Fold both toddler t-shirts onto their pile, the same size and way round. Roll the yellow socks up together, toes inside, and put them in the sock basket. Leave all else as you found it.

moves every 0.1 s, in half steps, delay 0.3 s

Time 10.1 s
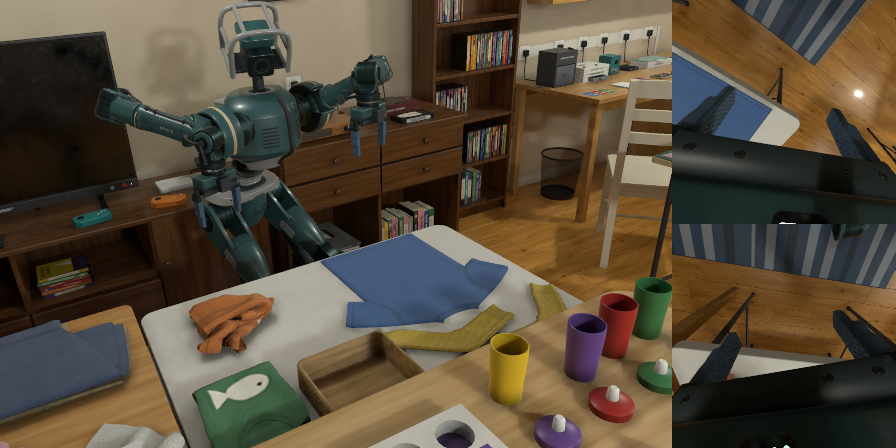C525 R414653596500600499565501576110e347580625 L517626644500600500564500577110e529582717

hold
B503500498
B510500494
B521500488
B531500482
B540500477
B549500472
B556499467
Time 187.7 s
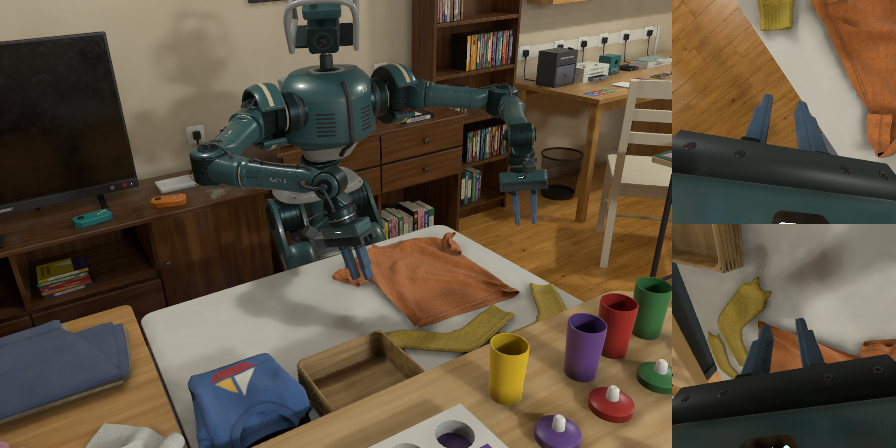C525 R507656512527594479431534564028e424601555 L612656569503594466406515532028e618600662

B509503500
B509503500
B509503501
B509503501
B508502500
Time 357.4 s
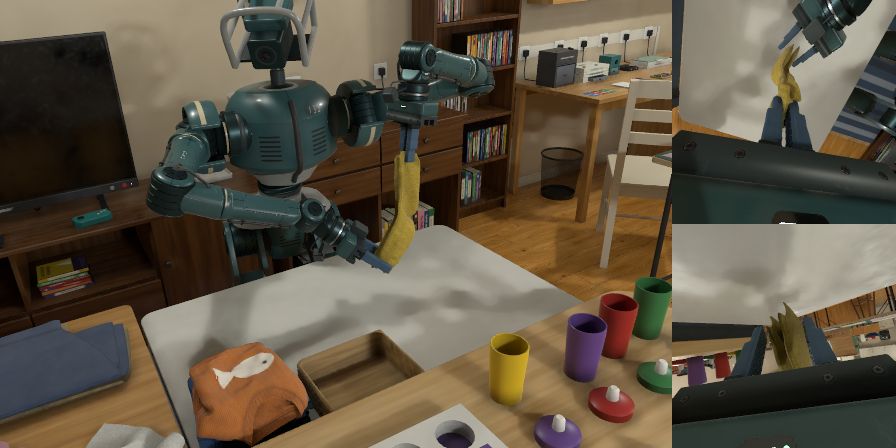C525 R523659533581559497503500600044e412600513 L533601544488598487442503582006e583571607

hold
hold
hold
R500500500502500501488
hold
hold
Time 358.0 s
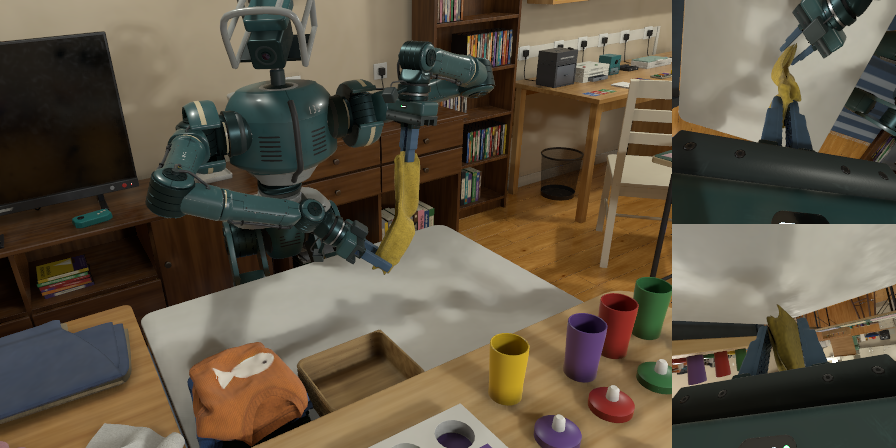C525 R523659533581559497503501600028e412600513 L533601544488598487442503582006e584571607

hold
R500500500498500499480
hold
hold
hold
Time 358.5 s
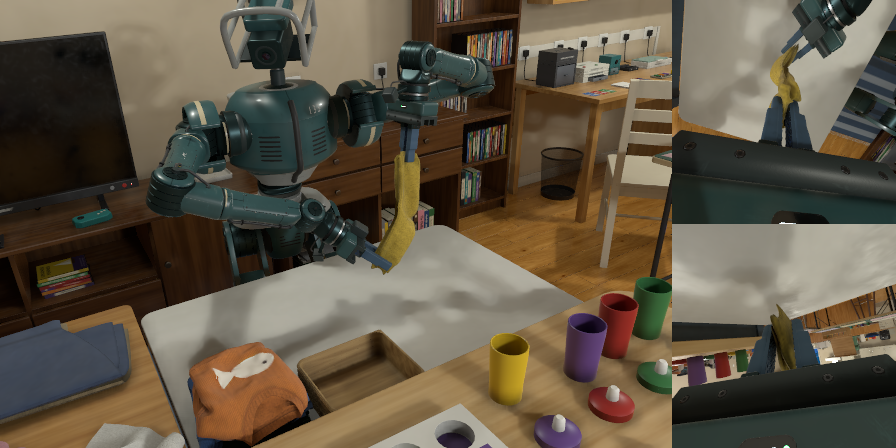C525 R523659533581559497503501600011e412600513 L533601544488598487442503582006e583571607

hold
hold
hold
hold
hold
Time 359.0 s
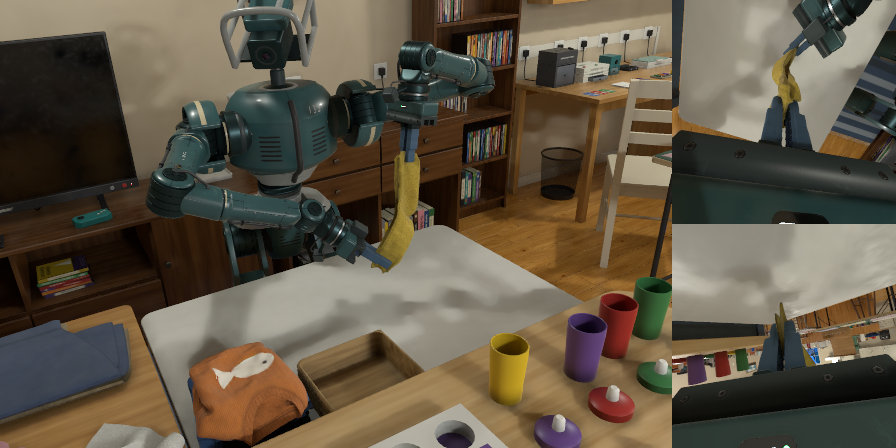C525 R523659533581559497503501600004e412600513 L533601544488598487442503582006e583571607

hold
hold
hold
hold
hold
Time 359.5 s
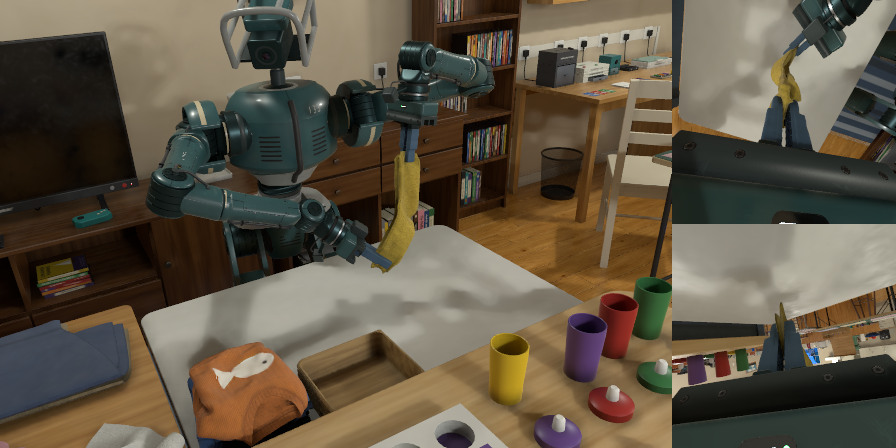C525 R523659533581559497503501600004e412600513 L533601544488598487442503582006e584571607

R500500500510504500500 L501500498499500502500
R500500500520510500500 L504502498498502503500
R501500498523514502500 L505504496499504504500
R501500498523516502500 L506504495499504504500
R500500500524516500500 L510506493498506506500
R500500500524518500500 L513506492497510508500
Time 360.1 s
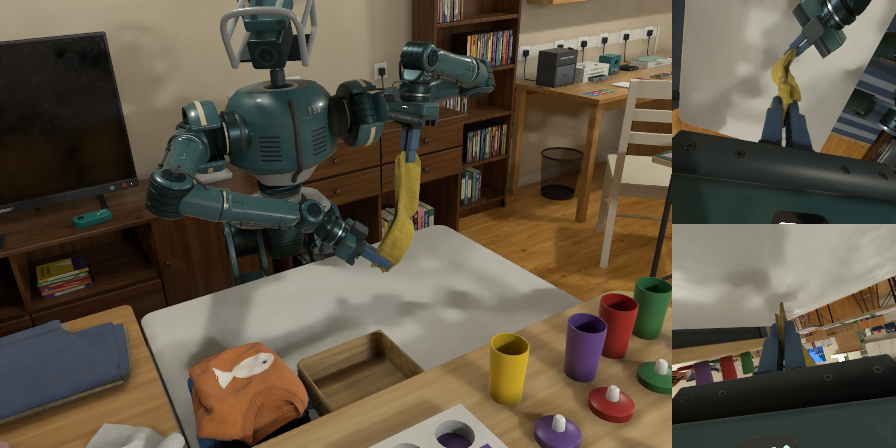C525 R523659533580560499511487599004e411601513 L534602543485598487444503583006e584572608

R503498500524518500500 L514508491496512509500
R500500500526518502500 L515510489496514512500
R501498498527518500500 L517512487495516514500
R501500498527518500500 L517512487497518515500
R501500498529520501500 L518514486497520515500
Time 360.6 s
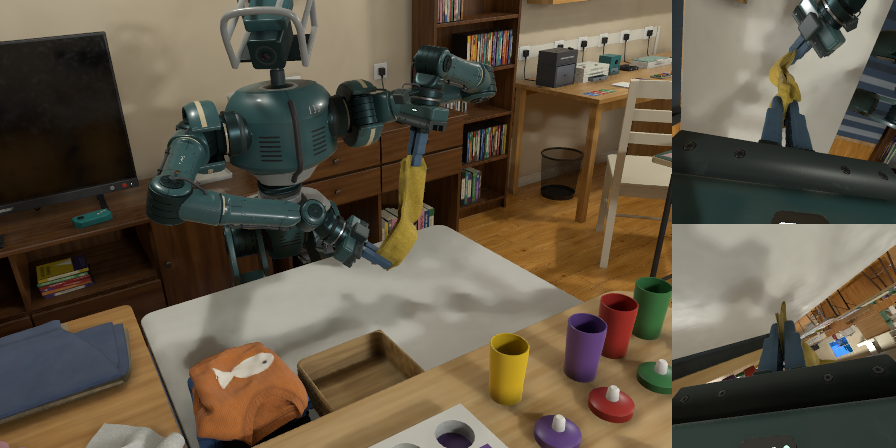C525 R523659533580560500527465590004e410605513 L537604540475596486453501588006e586576610

R500500500528520503500 L521514485495520516500
R500498500529520501500e496512502 L522514484495522516500
R501498498529520501500 L522514484495522516500
R501498498529520501500 L519514484495522516500
R501500498529520501500 L521514485495520516500
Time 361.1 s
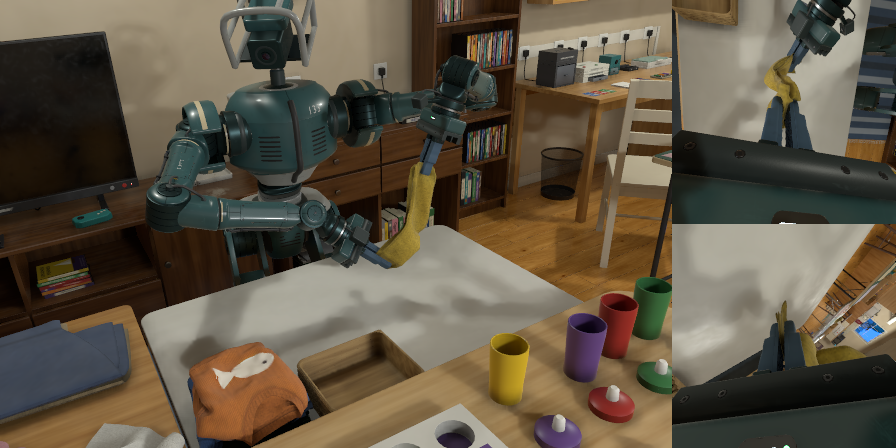C525 R523659533579561501541446573004e409609514 L542607537460591488468499595006e588582611

R501500498529520501500 L518514486497520515500e498512489
R501500498529520501500 L517512487497518515500e497506488
R501498498529522501500 L514512488496516512500e497510488
R501500498528522503500 L513512489497514510500
R501498498529520501500 L510508490499510509500
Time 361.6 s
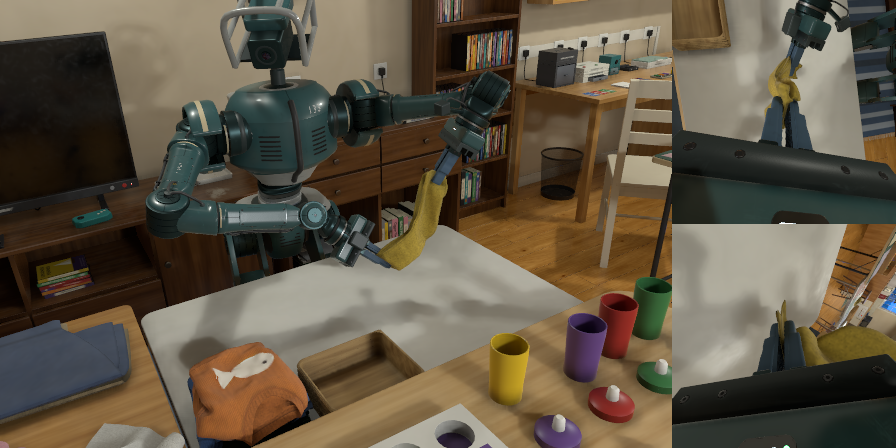C525 R523659532579561503553429547004e407613514 L547611533445583494487499599006e587586608

R501500498529520501500 L509508491498506506500
R501498498529520501500 L504506495499504504500
R503498500528520503500 L501502496
R501500498528520503500 L500502497
R501498498526520502500 L501502498500498500500
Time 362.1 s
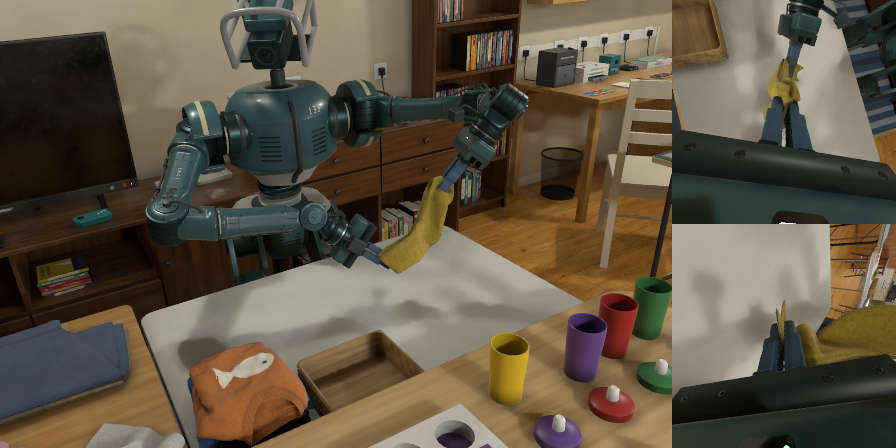C525 R524658532579561504560422516004e407618516 L550613530439579497496500600006e586588605

R500500500526518502500 L500502500
R501500498526518502500 L500502500500498500500
R501500498526518502500 L498504499500498500500
R501498498523518502500e500504503 L497504500500498500500
R501498498523516502500 L497504500500498500500
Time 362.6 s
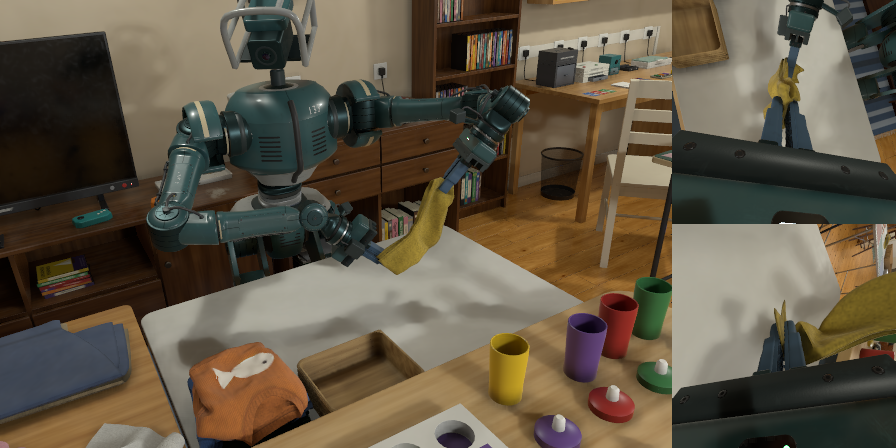C525 R524658531579562505561423482004e406622517 L550614530438579497494500600006e586589605

R501498498523516502500
R500500500522516501500 L498504499
R500500500519514501500 L498502499500498500500
R501500498512508501500
hold
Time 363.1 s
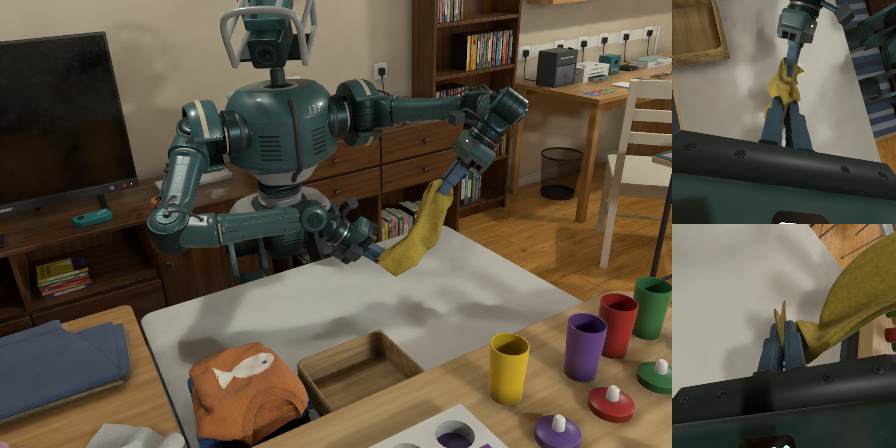C525 R524658531579561506558430458004e406624518 L549615530438579496493500600006e587589605

R500500500
hold
hold
hold
hold
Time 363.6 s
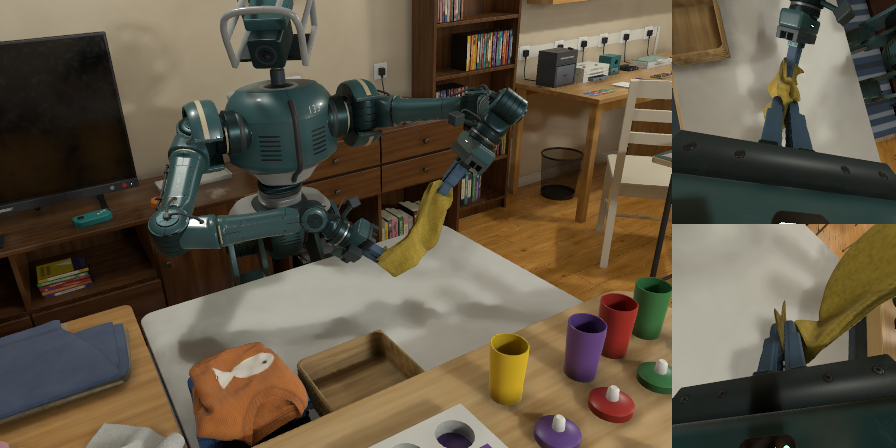C525 R524658531579561507557432454004e406625518 L549615530438579495492500600006e587589606

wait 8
R500500500509508501500 L498502499
R500500500518514503500
R500500500523516502500 L497504500500498500500
R500498497523518502500 L497504500
R501498496523518502500 L498504499500498500500
R501498498523518502500 L498502499
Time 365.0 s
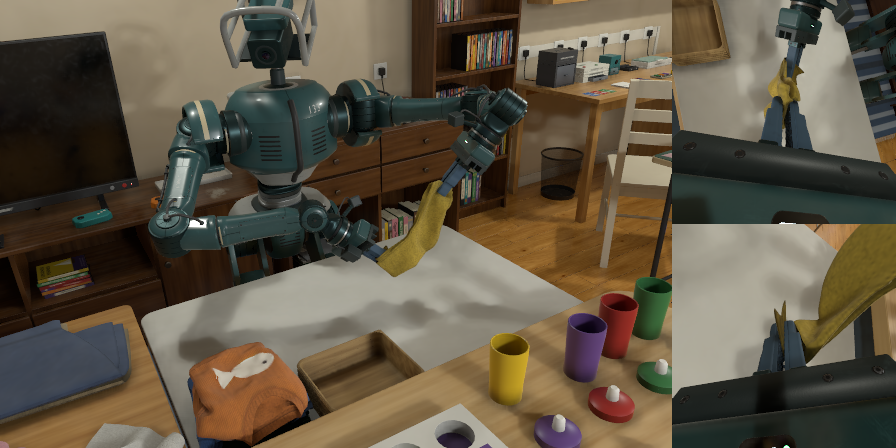C525 R524658531578562507554438443004e406626519 L549615530438579495492500600006e587589606

R501500498525518503500 L498502499500498500500
R501500498526518502500 L498502499
R502498497528518503500 L497504498500498500500
R502498497528518503500 L496504499500498500500
R501498498528520503500 L497504500500498500500
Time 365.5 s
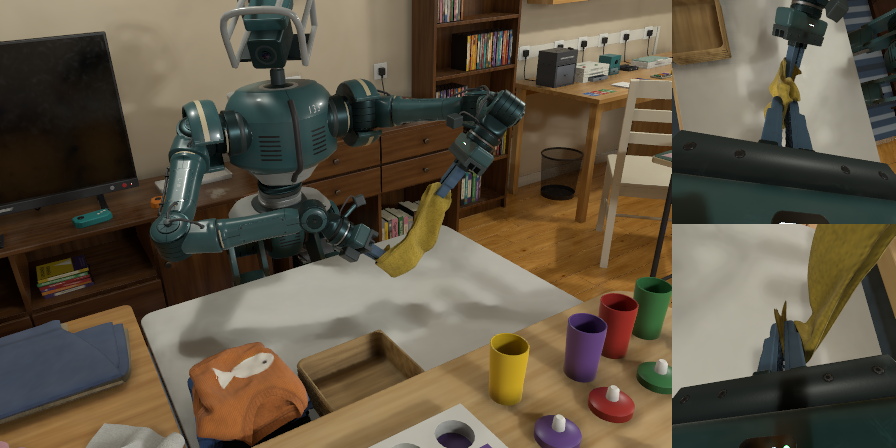C525 R524658530579561508543454422004e406629520 L548616529439579494490500600006e587589606

R500500497528520503500 L498502499500496500500
R501500496528520503500 L497502498
R502498497529520504500 L497504498498498499500
R501498498529520504500 L497504498498498499500
R502498497529520504500 L498504499500498500500
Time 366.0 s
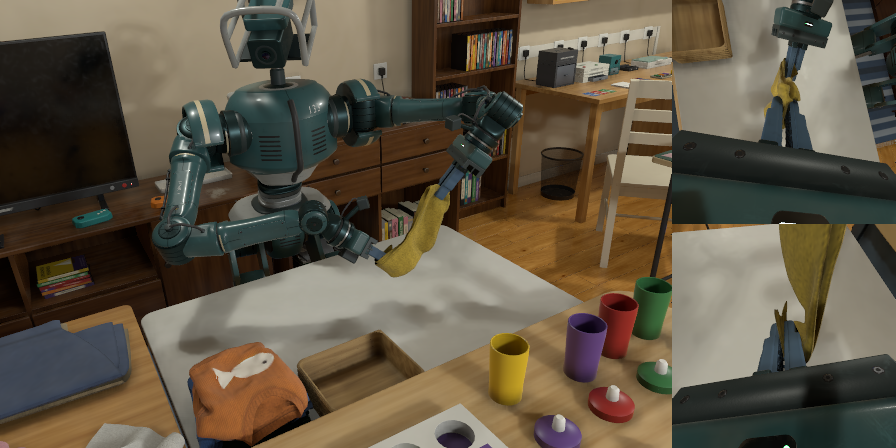C525 R525657529579561510527480406004e407632522 L547617529439579492487500599006e587590606

R502500497529520504500 L497502498501498498500
R502500497531522505500 L497502498501496498500
R500500497531522505500 L497502498
R501498496529520504500 L497504498500498500500
R501498496529520504500 L495504496500498500500
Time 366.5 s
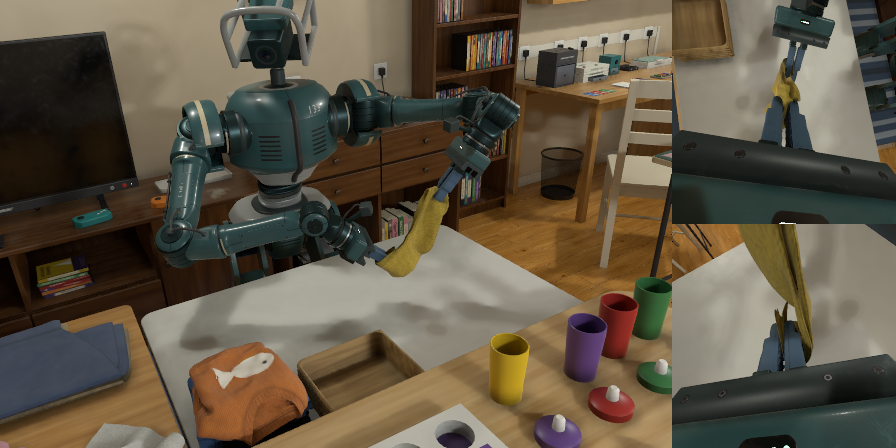C525 R525657529578561512508509401004e408635524 L546618528440580491485500599006e587590607

R502498497531520505500 L495504496500498500500
R502498497531520505500 L497502498500496500500
R502498497529520504500 L497502498
R501498498529522504500 L497504498500498497500
R500500497529520504500 L497504498500498497500
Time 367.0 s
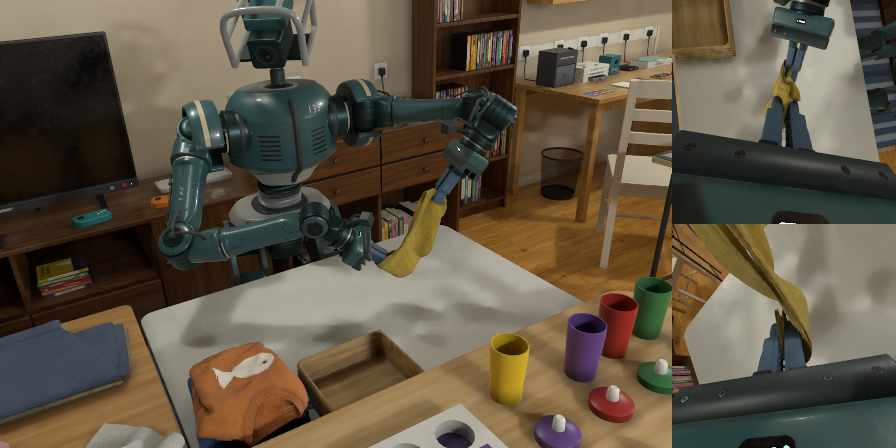C525 R525657528578561514491534406004e409637525 L545619528440580489483500598006e587590607

R500500497529520504500 L497502498
R501498496528520506500e503500500 L497502498500498500500
R502498497528518506500 L495502496500496500500
R502498497528518506500 L497502498
R501498498528518506500 L497502498500498500500
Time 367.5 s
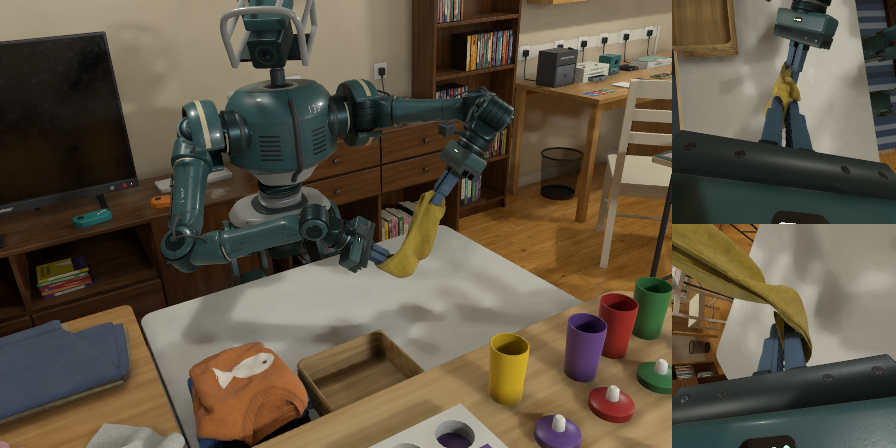C525 R525656527579559515473557422004e409639526 L544620527442580488481501598006e587590607

R501498498526518504500 L497504498501498498500
R501500498526518504500 L497504498
R501500498525518506500 L497502498
R500498497524516505500 L497502498500498500500
R500498497524514505500 L497502498
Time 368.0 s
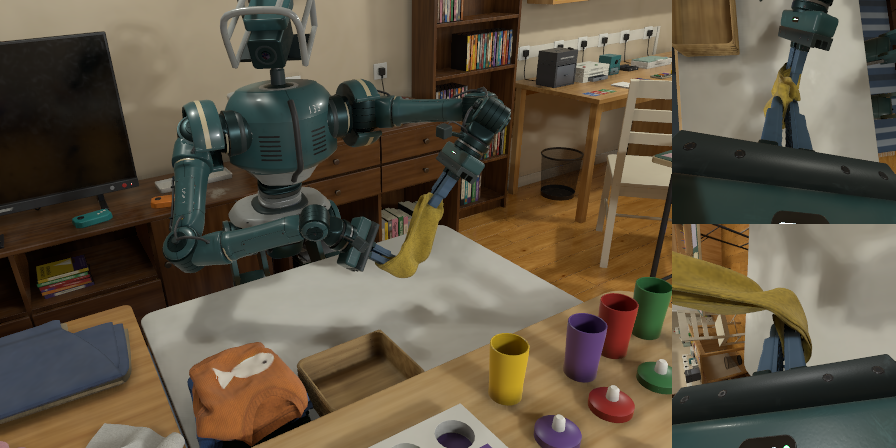C525 R526656526579558517459572445004e410641527 L543621526443581487479500598006e587590606

R500498497524514505500 L497502498500498497500
R501498498520514502500 L497500498500498497500
R501500498513508502500 L497500498
L498500499
hold
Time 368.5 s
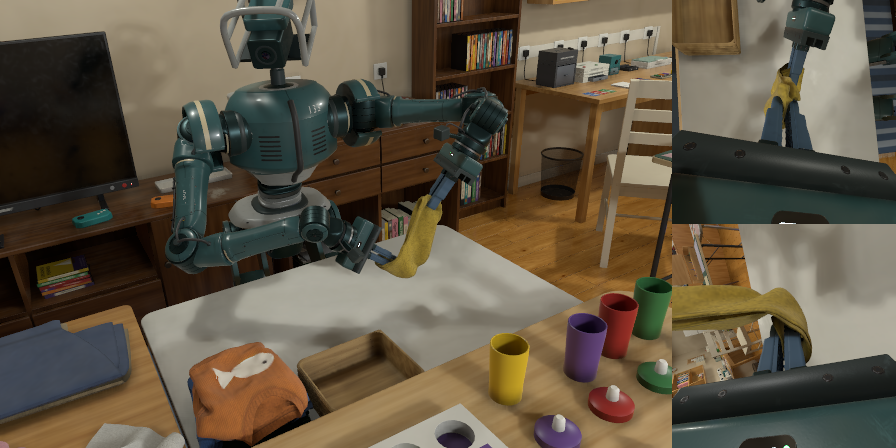C525 R526655526580557519449580469004e411642528 L542621526444582486477501597006e587590606

hold
R500500500500502500500
hold
R500500500507506500500 L498500499500498500500
R498500499516510502500 L497500498501498498500
R500500497520512502500 L496498499
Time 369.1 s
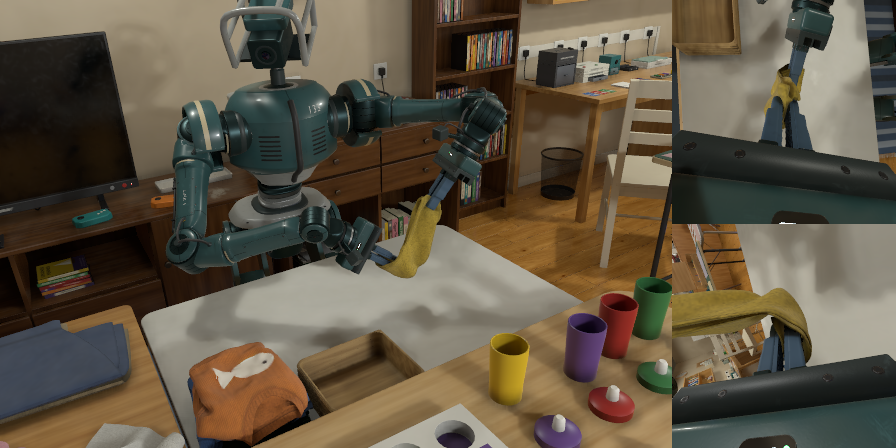C525 R526655526579558519449580470004e411642528 L542621526444582486477501597006e587590606

R501500498522514504500 L494496498501498498500
R501498498524514505500 L495496496
R500498497525516503500 L495496496500498497500
R500498497526516504500 L495496496501498496500
R501498498526514504500 L492494497502498497500
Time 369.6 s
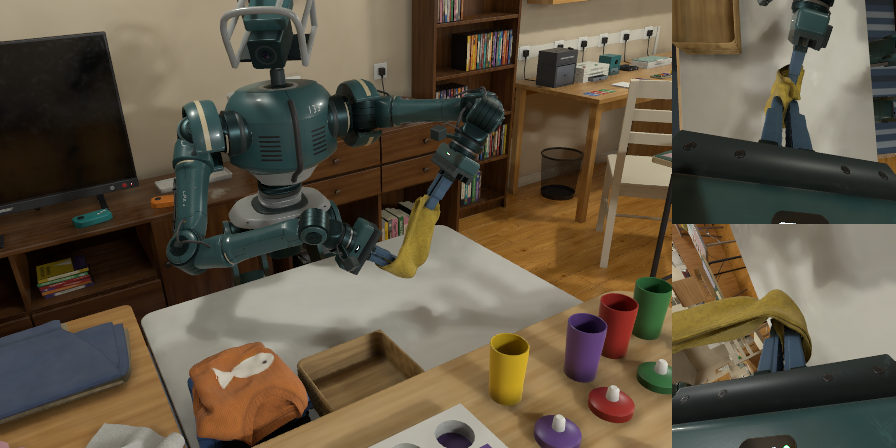C525 R526655525580556520445583488004e411643529 L541621525445582486475500597006e587590605

R501498498526514504500 L492492497501498498500
R500498497526516504500 L494492495500498497500
R500498497528516506500 L494492495501496496500
R500498497528516506500 L492494497
R501498498529516504500 L492494497502498497500
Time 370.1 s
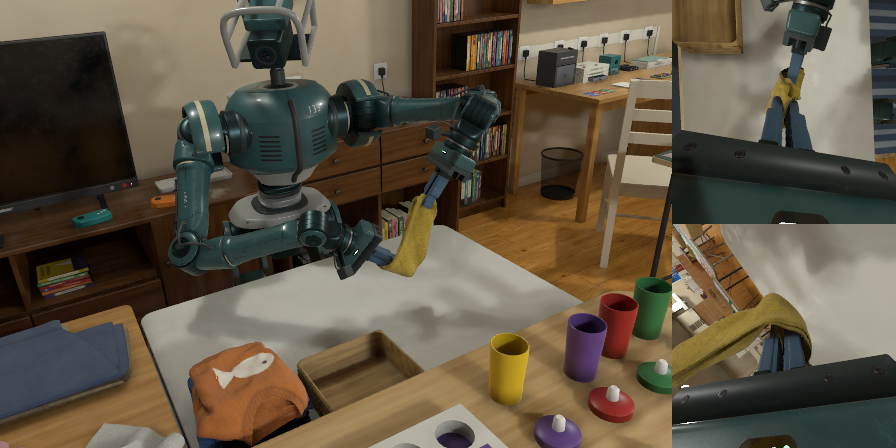C525 R526655525581554522442580516004e411645531 L539619524448584486474500596006e586588603

R501498498529516504500 L494494495502498497500
R500500497526514504500 L494494495501498496500
R500498497526514504500 L494496495
R501498498526514504500 L492498497500498497500
R501498498526514504500 L494500495502498497500
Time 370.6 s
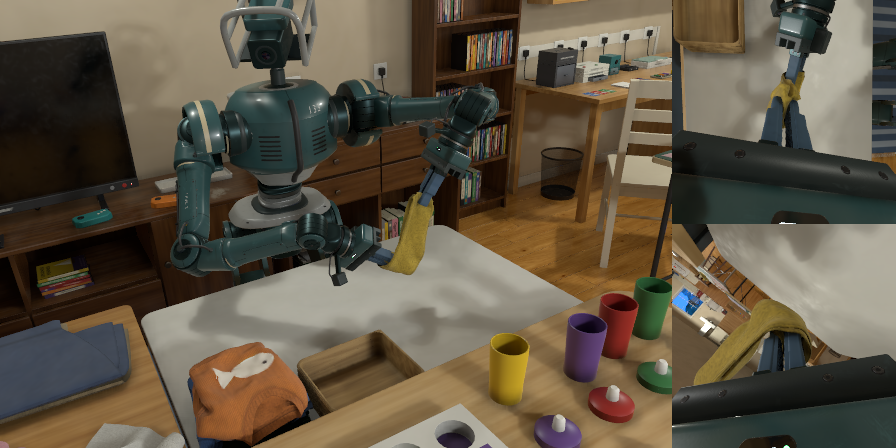C525 R526654524583551524444568547004e412647532 L537618523451586486471500596006e585586601

R501500498526512504500 L495500496502498497500
R500500497524512505500 L495500496
R500498497522512504500 L495500496500498497500
R500498500520510502500 L495500496
R500500500513506502500 L497500498501500498500
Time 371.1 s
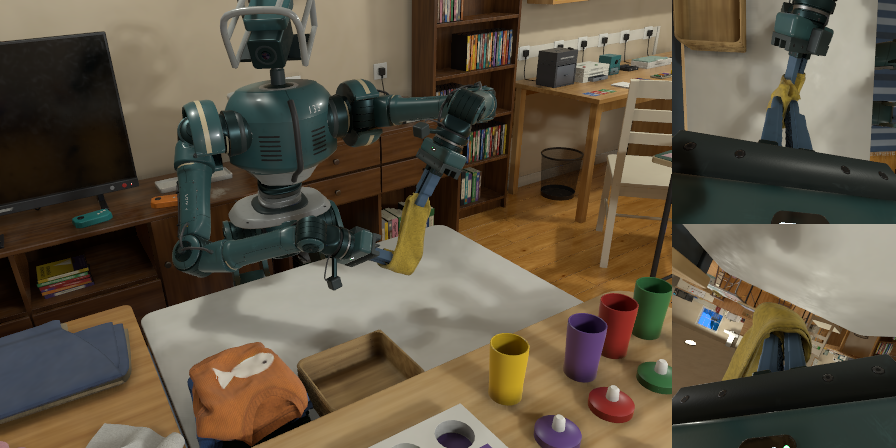C525 R526653523584548526449552568004e412648533 L535618522454588486470499595006e584586600

hold
hold
hold
hold
hold
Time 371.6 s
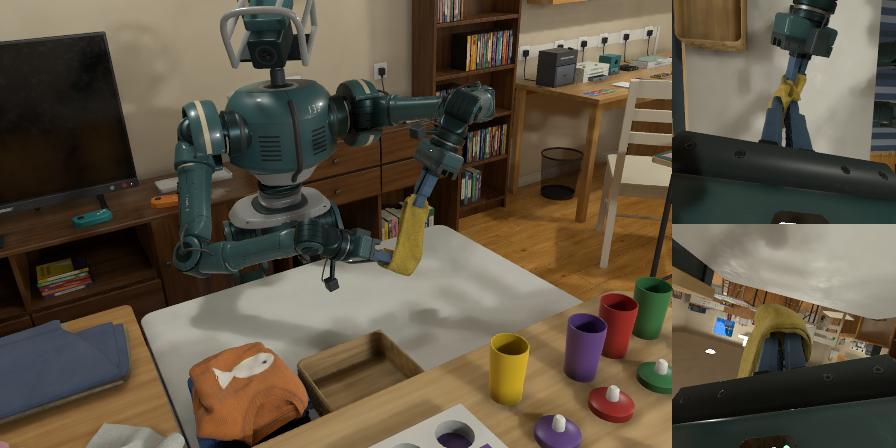C525 R526653523584547526452545575004e412648534 L535618521455588486469499595006e583585599

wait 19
R501500498510504503500 L498498499
R501500498519508504500 L496500499500500497500
R501498498524512505500 L494500498501498496500
R501498498525512506500 L494500495501498496500
R501498498526512504500 L494502495
R501500498528514506500 L494502495502500497500
R501500498528514506500 L492502497501500496500
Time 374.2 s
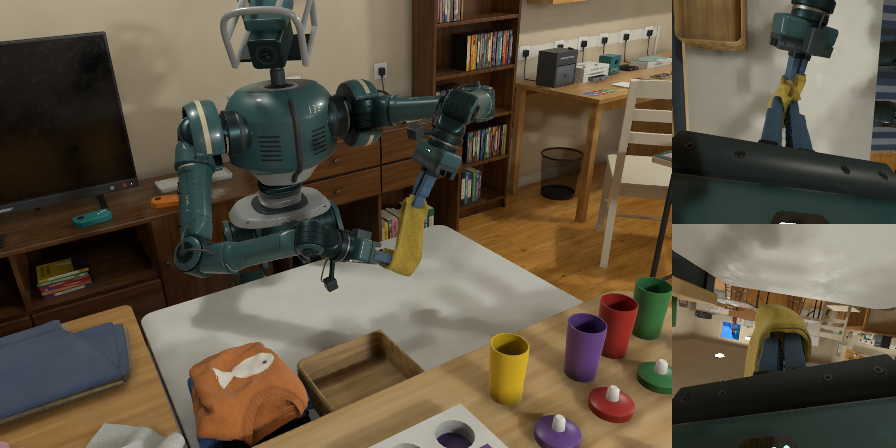C525 R527653523585545527456533584004e413649534 L534618521457589486469500595006e583584598

R500498497529514504500 L494500495501500496500
R500498500531514505500 L494500495501500496500
R500498500533514506500 L494502495
R501498498533512506500 L492502497501500496500
R501498498531512505500 L492502497501500496500
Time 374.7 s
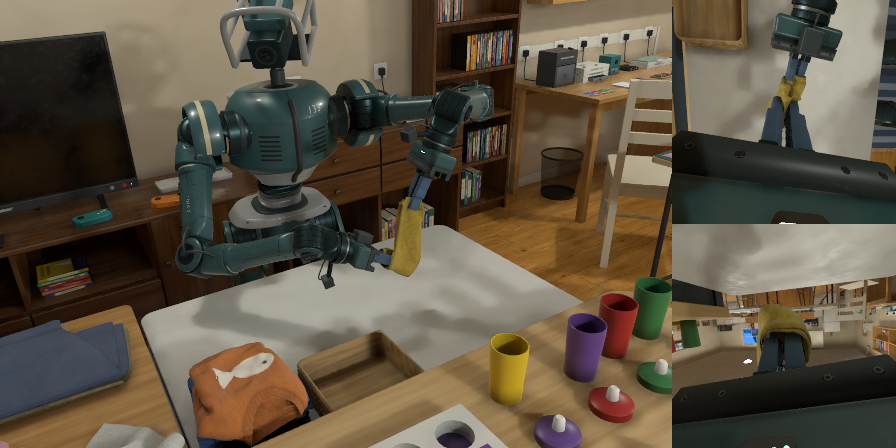C525 R527652523587541528467504594004e413650536 L532619520461591487469500595006e581584595

R501498498531514505500 L492502494501500496500
R501498498533514506500 L492504494502500494500
R500498500533512506500 L494504495502500494500
R500498500533512506500 L494504495502498494500e491488491
R501498498531512505500 L494504495504498495500
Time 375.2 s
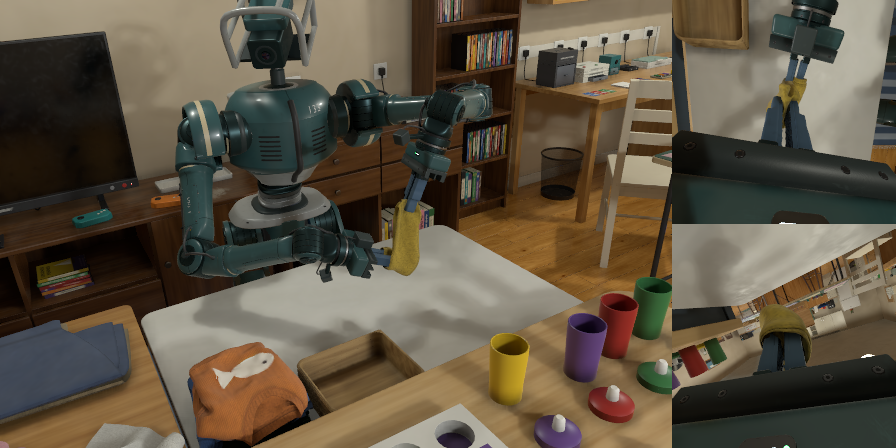C525 R527652522588537529478478595004e413652538 L530620519464593488469501595006e580583592

R501498498532512504500 L491504496502500497500
R500498497532510504500 L494504495501500496500
R500500500529510504500 L495506496502500494500
R500498500526508504500 L494504495502500494500
R501498498526508504500e506508512 L492504497501500496500
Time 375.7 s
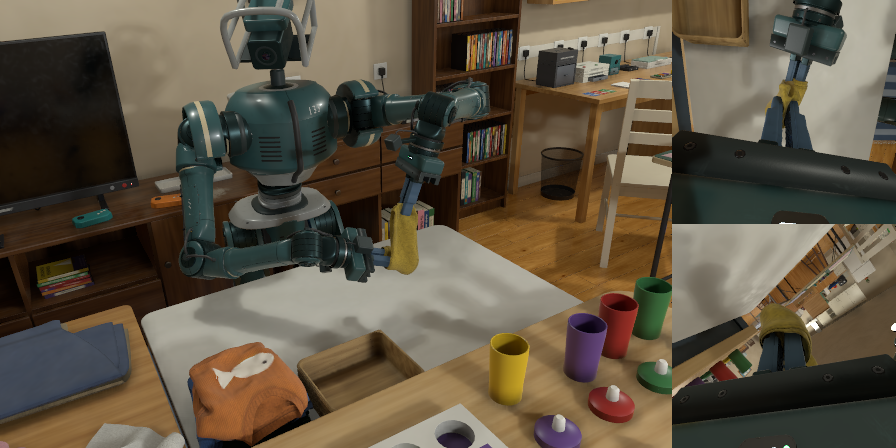C525 R527651522590532530490449586004e414654539 L528621517469594490468500595006e577581590

R501498498523508502500e513514519 L495504496501500496500
R506492502517504500500e542530551 L497504498
R503494500514504501500e588544593 L497502498501500498500
R498504499510504503500e576534582 L497502500501500498500
hold
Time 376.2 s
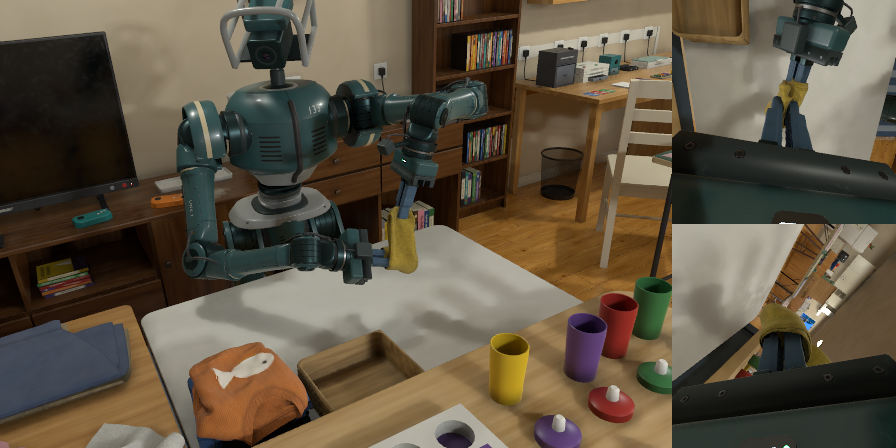C525 R527651522591528530498431572004e418658545 L526622516474596491469500595006e575580587

hold
hold
R500500500486496495500 L504496501499500502500
R500500500474492491500 L506496502499500504500
R500502500482494494500 L504498501499500504500
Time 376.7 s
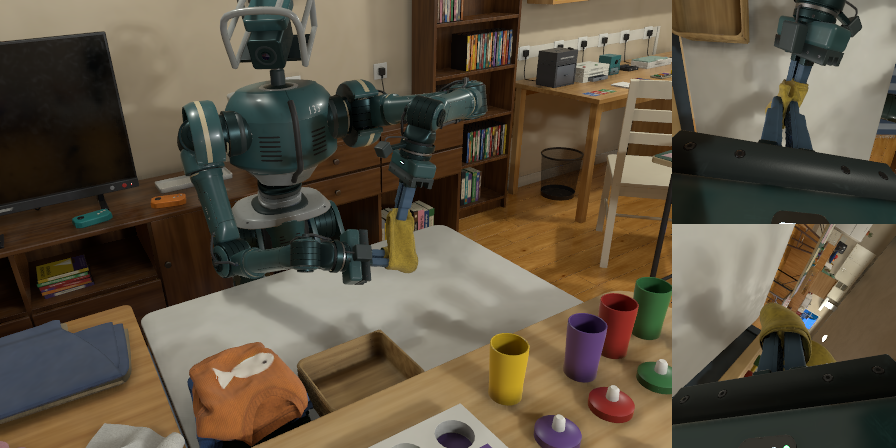C525 R527651522592527530499426568004e427662555 L526623516475596491469500595006e575580587

R500502500494498498500
hold
hold
Re488496489
R502500501e464488464
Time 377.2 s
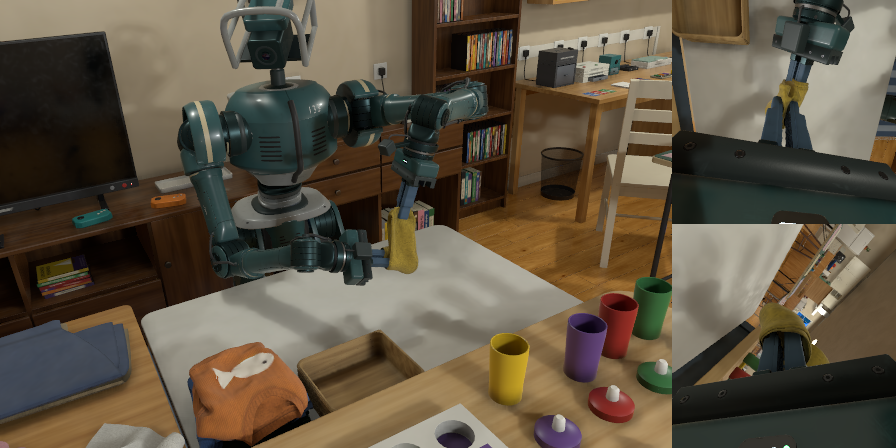C525 R527651522591527530494436576004e427662555 L527622516472596491469500595006e576580588

Re445478443
Re441468438
R499500502e446462438 L500498500
Re453456442
Re460452443
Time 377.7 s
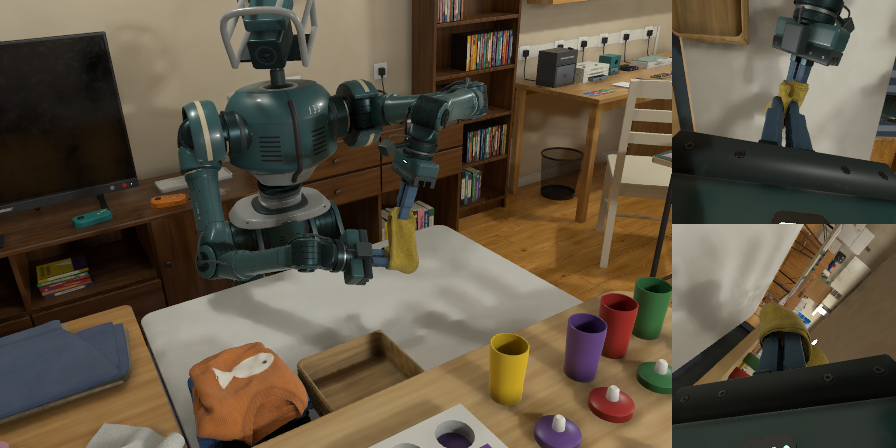C525 R528651522592527530494436576004e417657544 L527622516472596491469500595006e576580588

Re467446446
Re472444450
R499502502e478442455
Re485442459
Re490442463
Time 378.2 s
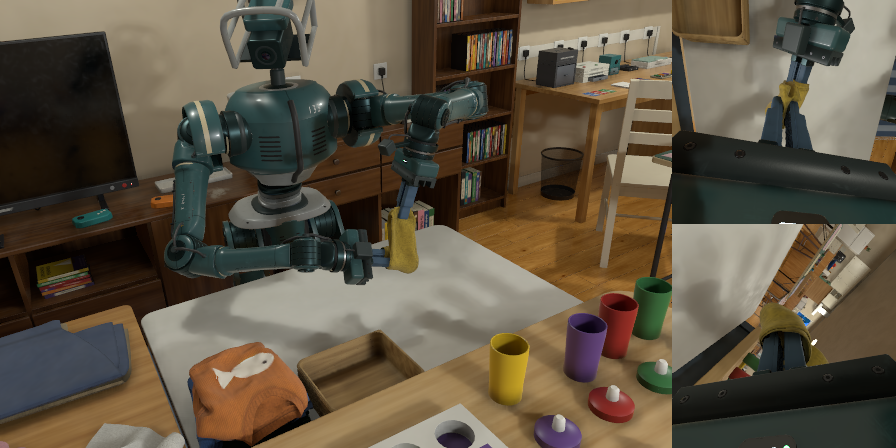C525 R527651522592527530494436576004e407644530 L527622516472596491469500595006e576580588

Re494446468
R500500500502498501500e498448472
Re500450476
R498502499e502452480
Re503454482
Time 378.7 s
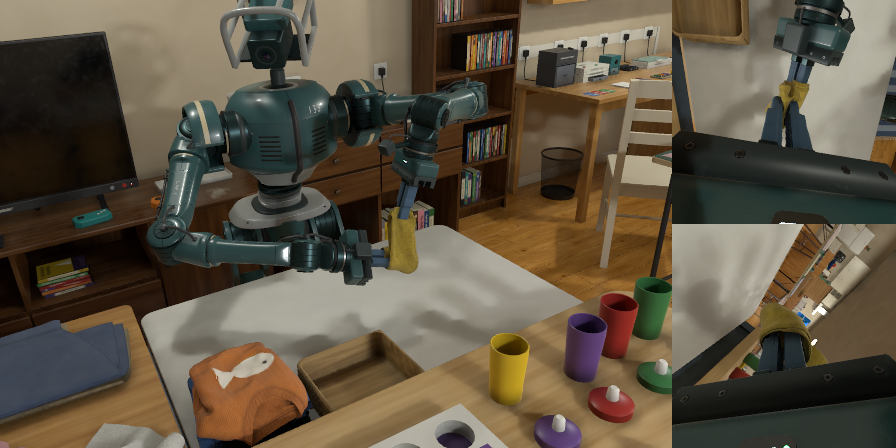C525 R527651522592527530494436576004e404629520 L527622516472596491469500595006e576580588

Re506458485
Re507460487
Re508460489
Re510462490
Re510468493
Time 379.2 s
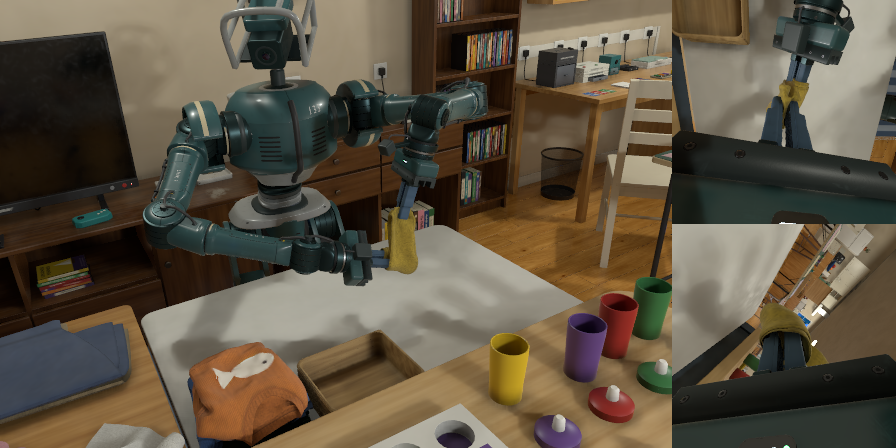C525 R527651522591527531493436576004e405617516 L527622516472596491469500595006e576580588

hold
hold
hold
hold
R499500502505502504500 L496498499
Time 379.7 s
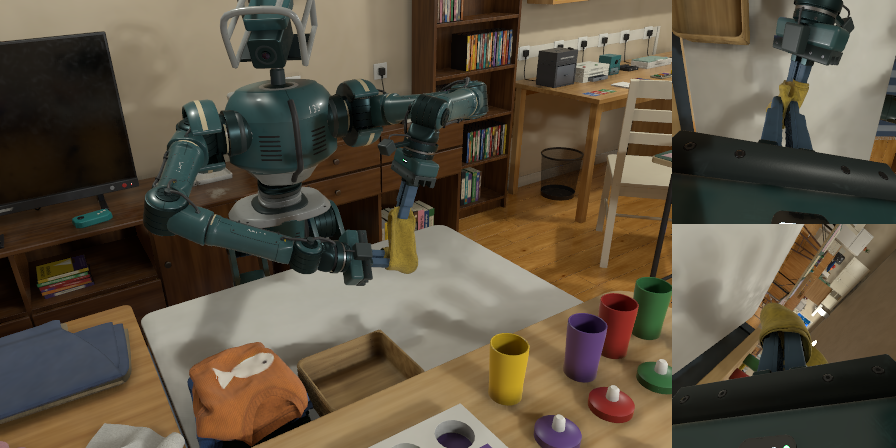C525 R527651522591527531493436576004e407611514 L527622516472596491469500595006e576580588

R499502502508504506500 L492498497
R500500500511504505500 L495500496500500497500
R500500500514504505500 L498502499
R500500500516506505500 L495502506498498496500
R500500500518506503500 L491504516496498495500
R500500500519504501500 L490506525492498494500
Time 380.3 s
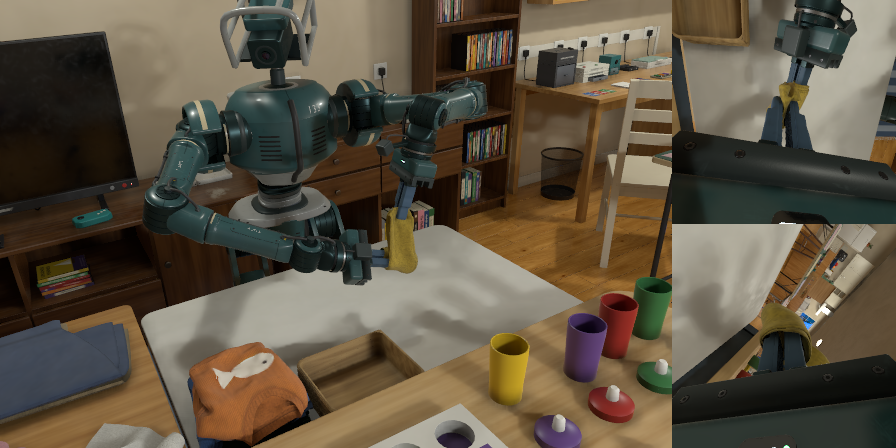C525 R527651522591528530497431572004e407609514 L526622516474596491469500595006e575580587

R501498498519504501500 L488508526490496493500
R500498500520506502500 L487510528489496492500
R500498500522506504500 L486514527489496492490
R500500500523506502500 L486518527489496492500
R501500498523506502500 L487520525489496492500
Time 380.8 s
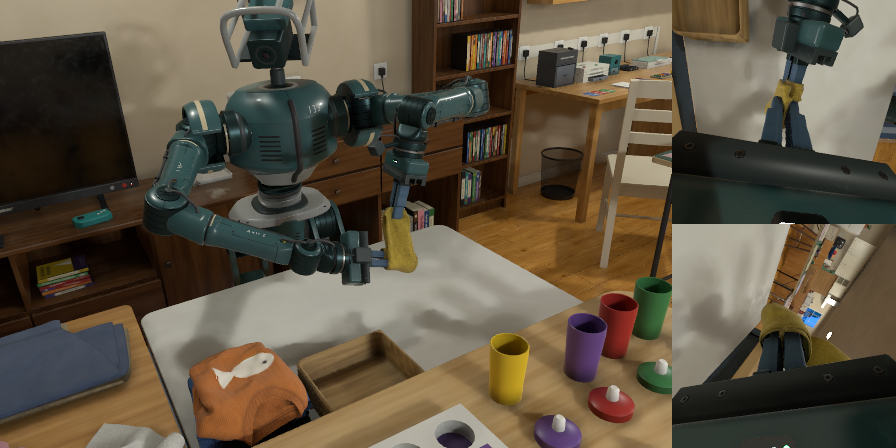C525 R527650522592525530503419558004e407610514 L523625522480597483466510594006e578579592

R500498497523506502500 L486522522487498491500
R500498500525504503500 L486524519487498491500
R500498500525504503500 L488526516486496492500
R500498500525504503500 L488528513486496492500
R500498500525504503500 L489528509487498491500
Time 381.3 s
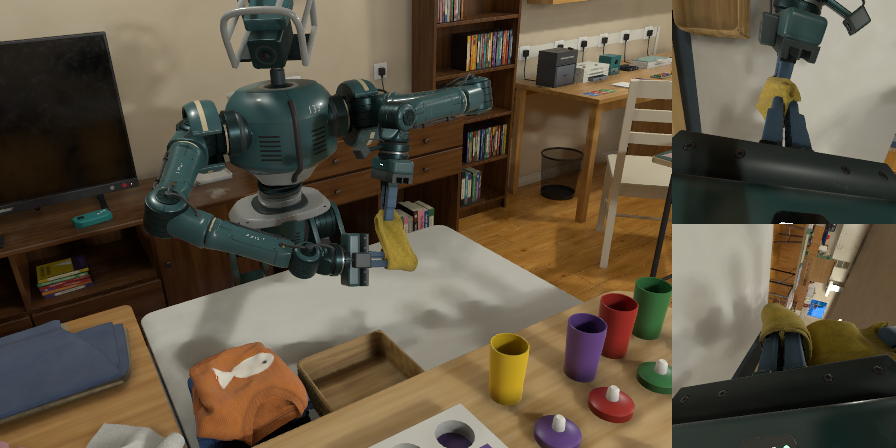C525 R527650522593520530507408538004e407612514 L519630528489595471465523591005e580579595

R500500500524504505500 L490528507487498491500
R500500500524504505500 L494528505485496489500e496502492
R501498498525504503500 L496526502485496489500e494500491
R500500500520504502500 L496524499487498491500e495506489
R500500500516502502500 L497522498487498493500e496506492
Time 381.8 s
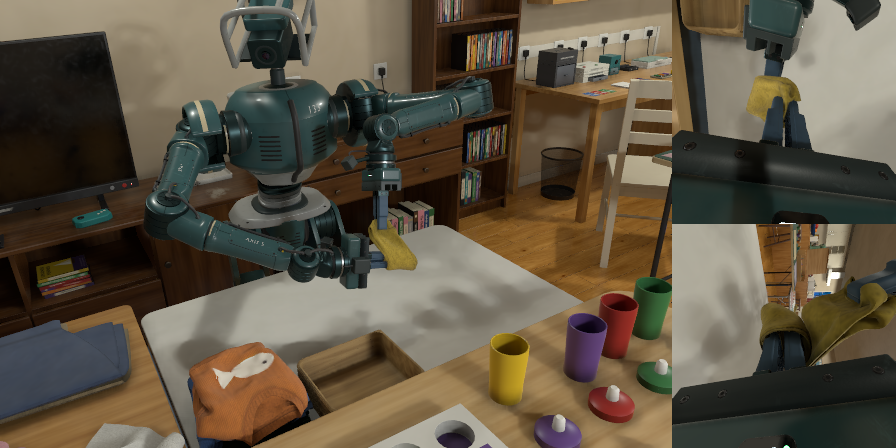C525 R527650522594517531511402519004e407613515 L517637531497592461465536586005e580581595

R500498500509502501500 L498520499486498495500e499512494
L498518499486498495500e499514494
L501518498486498495500
L500516497486498495500
L500514497488498496500
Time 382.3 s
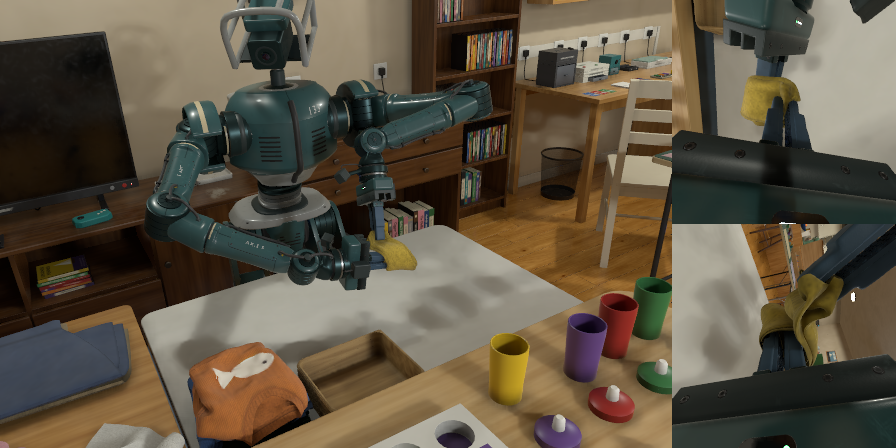C525 R527650522594514531513401505004e407614515 L516643531504586449466549580005e580583592

L501514496490498497500
L501510496490498497500
L501510496491500496500
L501508496492500497500
L501506496494498498500
